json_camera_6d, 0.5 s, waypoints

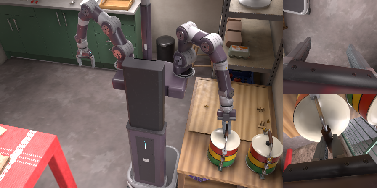R 470 205 1484, 10 96 27, 94 0 -35, 17. L -395 -213 1964, 5 74 67, -96 -15 24, 94. Base. Camera 1396, -5 -74 -67
{"right": {"position": [0.470, 0.205, 1.484], "rotation": [0.329, -0.289, 0.899, 0.938, -0.005, -0.345], "gripper": 0.017}, "left": {"position": [-0.395, -0.213, 1.964], "rotation": [-0.274, 0.652, -0.707, -0.960, -0.145, 0.238], "gripper": 0.094}, "base": [0.000, 0.000, 0.000]}

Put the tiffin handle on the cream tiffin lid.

{"right": {"position": [0.469, 0.206, 1.484], "rotation": [0.330, -0.289, 0.899, 0.938, -0.005, -0.346], "gripper": 0.040}, "left": {"position": [-0.395, -0.213, 1.964], "rotation": [-0.274, 0.651, -0.708, -0.960, -0.145, 0.237], "gripper": 0.094}, "base": [0.000, 0.000, 0.000]}
